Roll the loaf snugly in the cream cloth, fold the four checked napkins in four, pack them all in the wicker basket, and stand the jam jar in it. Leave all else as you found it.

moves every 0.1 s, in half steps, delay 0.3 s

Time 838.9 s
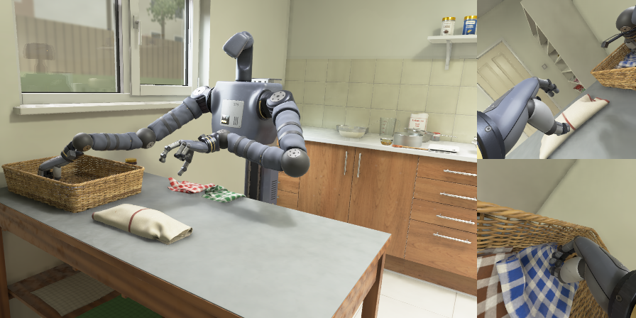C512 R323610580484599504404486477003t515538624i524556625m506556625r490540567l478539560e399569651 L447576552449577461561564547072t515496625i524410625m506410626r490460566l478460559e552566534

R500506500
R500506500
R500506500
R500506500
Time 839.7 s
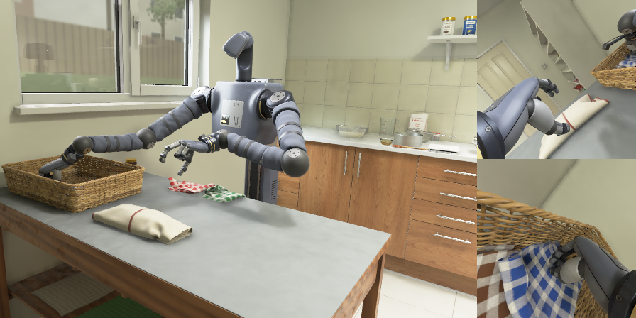C512 R323613580484599504404486477003t515538624i524556625m506556625r490540567l478539560e399570651 L447576552449577461561564547072t515496625i524410625m506410626r490460566l478460559e552566534

R500500500
hold
Rt500498501
hold
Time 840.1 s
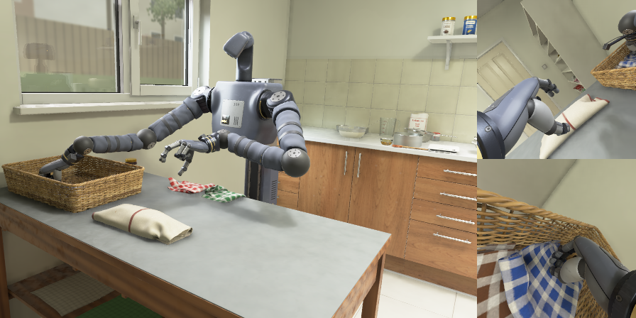C512 R323613580484599503404485477003t515538624i524556625m506556625r490540567l478539560e399570651 L447576552449577461561564547072t515496625i524410625m506410626r490460566l478460559e552566534

hold
hold
R498502502
R498502504500502498500
R498504506
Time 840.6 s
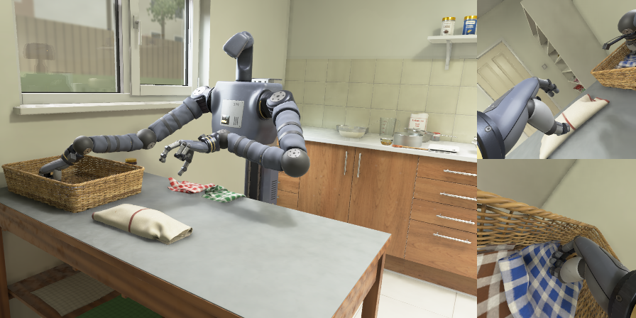C512 R323613580484599503404486477003t515538624i524556625m506556625r490540567l478539560e399570651 L447576552449577461561564547072t515496625i524410625m506410626r490460566l478460559e552566534

R498504506502504500500t500498500
R498504508502504500500
R496504508500504500500
R496504510500506500500
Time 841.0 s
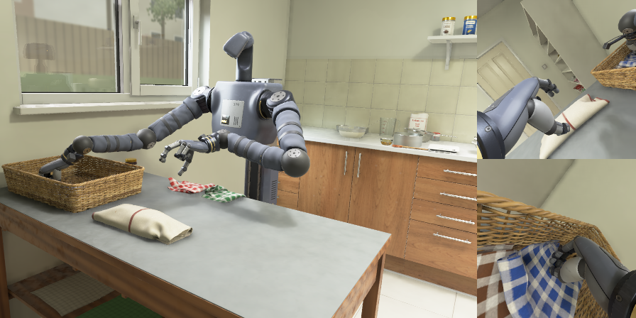C512 R323613580485599503403486478003t516538625i524556625m506556625r490540567l478539560e399570651 L447576552449577461561564547072t515496625i524410625m506410626r490460566l478460559e552566534

R496504510500506500500
R496504510500506500500t498498500
R496504510502506500500
R496504510502506500500t498498501
